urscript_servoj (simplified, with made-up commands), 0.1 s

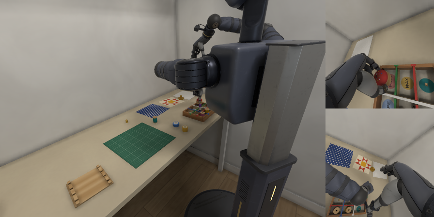R joints 113 32 -82 110 -100 89 -111, 501 -60 402, 0 0 -100, 99 15 0, 96, tips 15 -12 123, 21 106 124, 4 106 125, -13 107 122, -28 104 102. L joints 84 3 -110 79 51 -50 69, 567 -121 71, 0 0 -100, -88 47 0, 26, tips 14 -18 124, 14 -73 125, 6 -45 62, -10 -43 56, -22 -42 51. Torso joints 713. Base. Camera -426 489 542, 87 -27 -42, -32 -95 -6
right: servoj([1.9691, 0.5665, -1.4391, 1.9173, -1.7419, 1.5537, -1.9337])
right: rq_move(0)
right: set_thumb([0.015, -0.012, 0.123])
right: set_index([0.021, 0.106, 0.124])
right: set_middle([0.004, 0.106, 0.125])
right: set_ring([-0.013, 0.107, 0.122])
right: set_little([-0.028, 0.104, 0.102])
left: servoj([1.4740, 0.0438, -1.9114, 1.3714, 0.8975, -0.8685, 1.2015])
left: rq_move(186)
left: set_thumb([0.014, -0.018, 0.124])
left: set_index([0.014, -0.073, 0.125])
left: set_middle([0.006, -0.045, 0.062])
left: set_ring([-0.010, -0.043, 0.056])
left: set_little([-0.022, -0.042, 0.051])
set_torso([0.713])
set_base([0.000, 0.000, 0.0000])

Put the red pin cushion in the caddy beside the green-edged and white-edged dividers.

left: servoj([1.4632, 0.0495, -1.9039, 1.3631, 0.9265, -0.8539, 1.1818])
left: rq_move(226)
left: set_thumb([0.015, -0.033, 0.121])
left: set_index([0.016, -0.058, 0.122])
left: set_middle([0.006, -0.044, 0.063])
left: set_ring([-0.010, -0.043, 0.055])
left: set_little([-0.021, -0.041, 0.051])
set_base([0.000, 0.000, -0.0001])
